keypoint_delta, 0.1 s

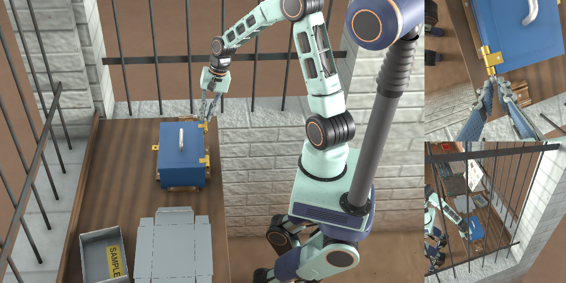R -31 1078 1339, -23 97 -11, -97 -24 -4, 11. Base. Camera 1186, 0 67 74, 100 1 0

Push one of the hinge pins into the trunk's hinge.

R500500495489497500511503501 B500500500
